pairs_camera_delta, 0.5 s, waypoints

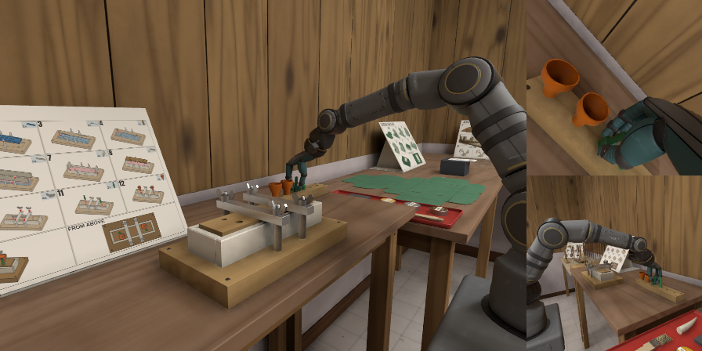R 98 33 896, 1 98 18, -74 -12 66, 7, tips 13 29 104, 20 49 105, 6 48 105. Base. Camera 238, -1 -98 -18

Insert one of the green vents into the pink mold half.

position x=-5 y=-64 z=-22 grip=-7 thumb thumb_x=+1 thumb_y=+9 thumb_z=-3 index index_x=-1 index_y=-6 index_z=-2 middle middle_x=+0 middle_y=-5 middle_z=-2 | base forward=+0 left=+0 turn_left=+0.0
